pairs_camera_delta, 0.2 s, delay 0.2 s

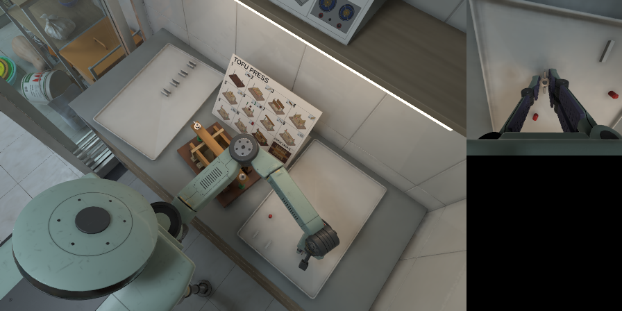R 261 344 1115, -1 39 92, -85 -49 20, 15. Base. Camera 1212, 1 -39 -92

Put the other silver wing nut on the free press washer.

position x=-68 y=-92 z=-17 rotation rx=-0.1 ry=-2.6 rz=-4.9 grip=-6 | base forward=+0 left=+0 turn_left=+0.0
